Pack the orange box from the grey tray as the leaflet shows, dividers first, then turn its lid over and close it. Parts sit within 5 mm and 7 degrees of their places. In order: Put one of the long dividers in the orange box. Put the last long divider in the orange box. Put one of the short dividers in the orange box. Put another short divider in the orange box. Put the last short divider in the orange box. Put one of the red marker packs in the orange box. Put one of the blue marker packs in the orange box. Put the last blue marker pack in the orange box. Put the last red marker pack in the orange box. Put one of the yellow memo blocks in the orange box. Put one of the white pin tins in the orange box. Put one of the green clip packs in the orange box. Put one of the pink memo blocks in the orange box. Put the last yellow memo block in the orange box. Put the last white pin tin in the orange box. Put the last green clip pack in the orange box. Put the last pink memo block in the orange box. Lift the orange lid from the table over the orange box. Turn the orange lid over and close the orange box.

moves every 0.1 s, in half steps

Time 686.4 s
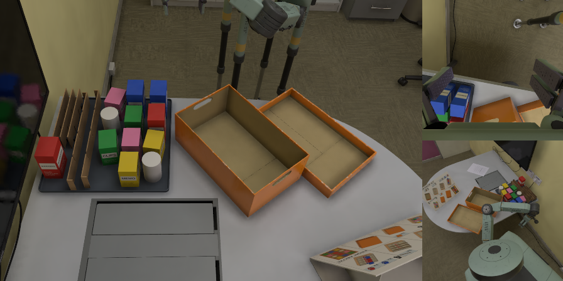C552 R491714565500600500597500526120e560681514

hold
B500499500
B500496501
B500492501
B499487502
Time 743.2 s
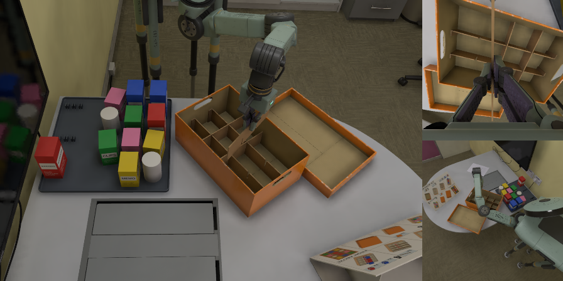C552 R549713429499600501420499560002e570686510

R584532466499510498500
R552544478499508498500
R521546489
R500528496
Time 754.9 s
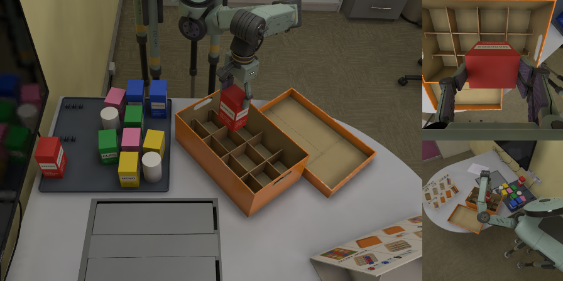C552 R536708453500600500436500577075e577682524

R498558501
R500582500
R500590500
R500590500e514520515
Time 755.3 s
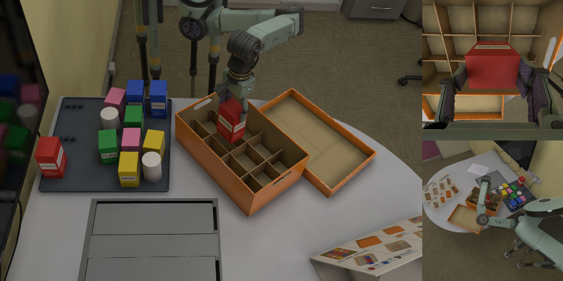C552 R535725453500600500437500577075e581690525

R500592500e513514516
R500584500
R500576500
R500558500
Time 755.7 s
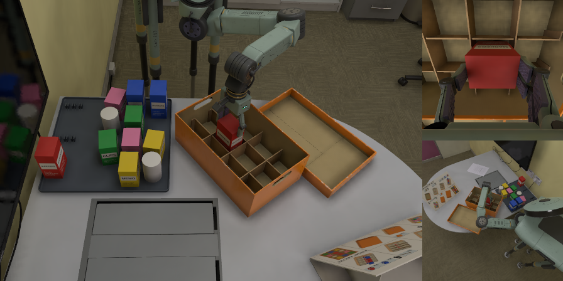C552 R536742453500600500436500577075e584694528

R500538500
R498516501
hold
hold
R500500500500500500515
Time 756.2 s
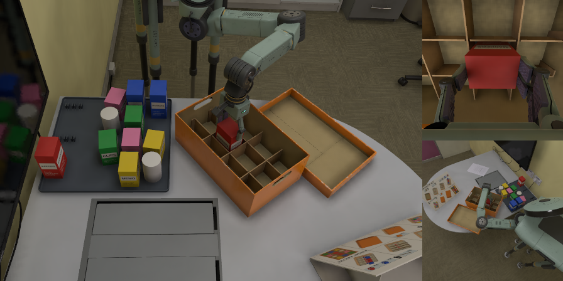C552 R535746453500600500436500577075e584697528

hold
hold
hold
hold
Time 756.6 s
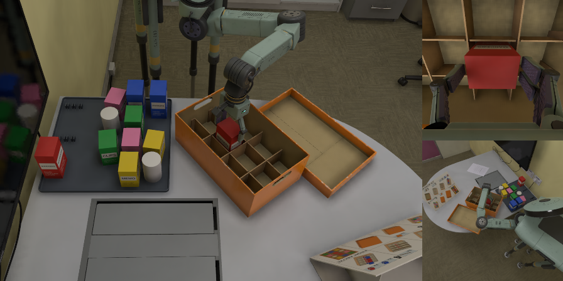C552 R535746453500600500436500577090e584697528

hold
R498488501
R498466501
R488444508500504500500
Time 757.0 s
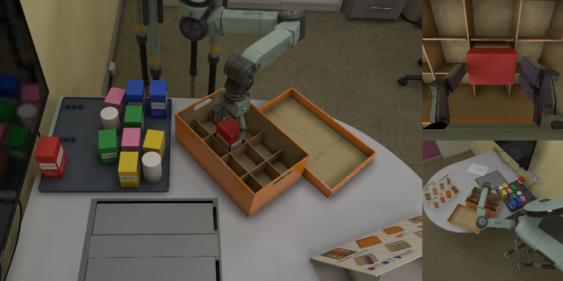C552 R535741453500600500437500577090e584695528

R473432518500508500500
R451440532500512500500
R431460544500516500500
R417480553502520499500
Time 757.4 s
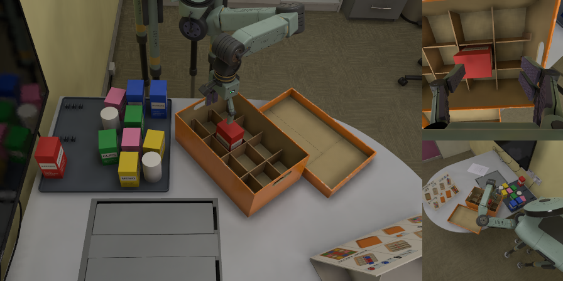C552 R524730460500600499444501583090e582689528

R410490557502520499500
R410496557501520502500
R408496558501522502500
R409496560501522502500
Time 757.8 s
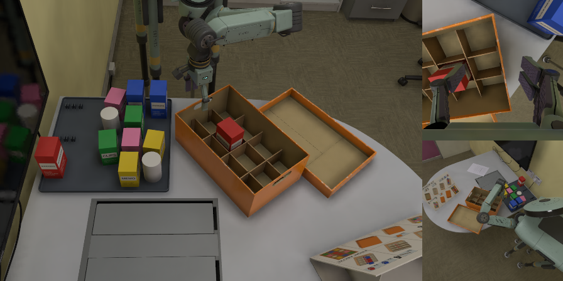C552 R505729472501600499458501591090e578686524

R408496558501522502500
R410498557501522502500
R408498558503522501500
R409496560503522501500e455502433
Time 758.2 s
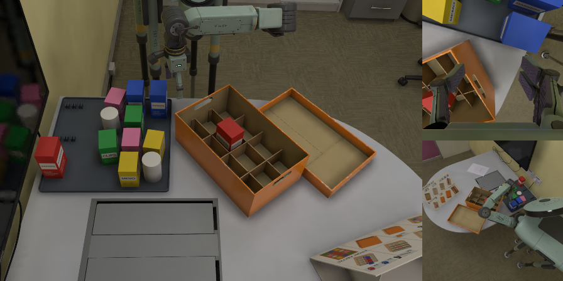C552 R486729484501600500473500596090e571681516

R410496557501520502500e450508429
R423498548501518502500e451496444
R442498536500514500500e459494458
R466498522501508502500e476508470
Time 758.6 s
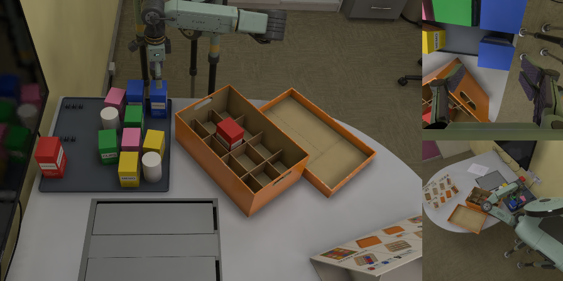C552 R472728494501600499484501599090e561680504

Re490510485
R496500502
hold
hold
R502522499500504500500
